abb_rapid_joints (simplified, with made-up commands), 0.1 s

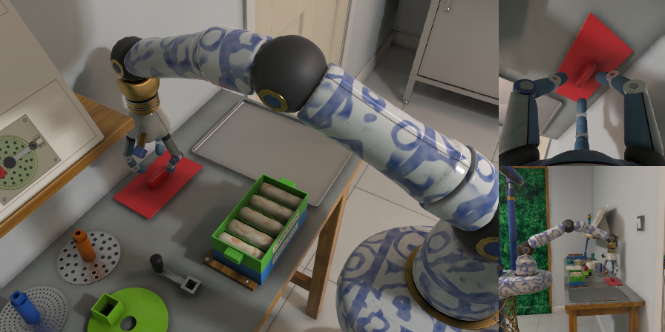R joints -13 56 -22 60 19 67 -9, 664 23 76, 0 -1 -100, 100 3 0, 50, tips 0 -33 146, 29 16 147, -29 17 146. Torso joints 524. Base. Camera 143 491 754, 37 -59 -72, -85 -52 -1
MoveAbsJ [-12.9,56.4,-21.8,59.8,19.0,67.1,-8.8], v10, fine, tool0;
g_MoveTo 50.5;
Set_thumb [0.0,-33.3,146.3];
Set_index [28.7,16.3,146.8];
Set_middle [-28.9,16.7,146.3];
Set_torso [523.9];
Set_base [0.0,0.0,0.0];

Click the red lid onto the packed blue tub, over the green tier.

MoveAbsJ [-12.2,59.7,-21.9,56.2,19.9,67.0,-5.5], v150, fine, tool0;
g_MoveTo 50.7;
Set_thumb [0.0,-33.9,146.5];
Set_index [29.0,16.4,146.9];
Set_middle [-28.6,16.3,147.2];
